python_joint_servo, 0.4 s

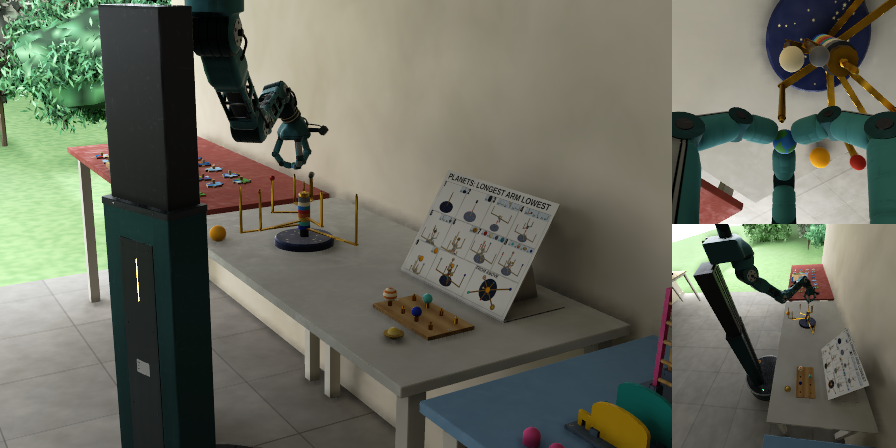R joints -28 37 70 -19 -73 -151, 586 234 213, 0 0 -100, -100 1 0, 13, tips 0 -15 136, 13 8 135, -13 8 136. Torso joints 772. Base. Camera -1252 -1480 769, 73 62 -28, 65 -76 0
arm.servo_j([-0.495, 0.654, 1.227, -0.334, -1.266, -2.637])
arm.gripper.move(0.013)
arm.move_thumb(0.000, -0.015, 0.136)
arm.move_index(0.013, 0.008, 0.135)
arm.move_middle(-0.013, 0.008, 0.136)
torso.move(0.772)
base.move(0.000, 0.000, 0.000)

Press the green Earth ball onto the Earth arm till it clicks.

arm.servo_j([-0.492, 0.655, 1.150, -0.335, -1.199, -2.615])
arm.gripper.move(0.000)
arm.move_thumb(0.000, -0.013, 0.134)
arm.move_index(0.010, 0.005, 0.133)
arm.move_middle(-0.010, 0.004, 0.133)
